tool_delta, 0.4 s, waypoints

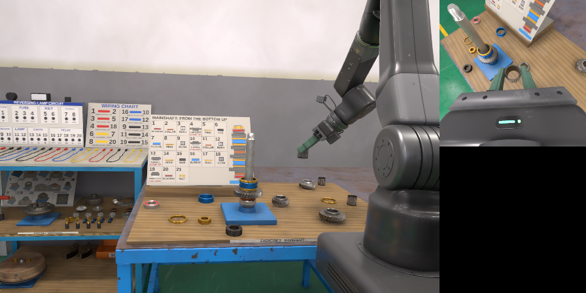R 281 162 1034, -61 70 37, 52 0 85, 35. Base. Camera 403, 1 16 99, 100 -3 0

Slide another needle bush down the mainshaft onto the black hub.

R636409519500500500488 B500500500
